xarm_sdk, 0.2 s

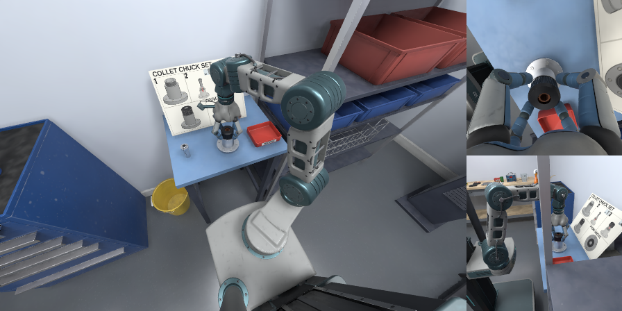R 478 -16 97, 0 0 -100, 43 -90 0, 65, tips 0 -42 157, 43 0 157, 0 42 157, -42 0 157. Camera 8 137 602, 54 -21 -81, -36 -93 0
arm.set_servo_cartesian([477.8, -16.4, 96.9, 179.8, 0.2, 25.2])
arm.set_gripper_position(347)
arm.move_thumb(0.0, -42.4, 157.5)
arm.move_index(42.5, 0.0, 157.0)
arm.move_middle(0.0, 42.0, 157.2)
arm.move_ring(-42.2, 0.0, 157.4)

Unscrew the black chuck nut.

arm.set_servo_cartesian([477.6, -16.7, 97.3, 180.1, 0.0, -4.8])
arm.set_gripper_position(346)
arm.move_thumb(0.0, -41.8, 157.0)
arm.move_index(42.7, 0.0, 157.0)
arm.move_middle(0.0, 41.8, 157.1)
arm.move_ring(-41.9, 0.0, 157.4)
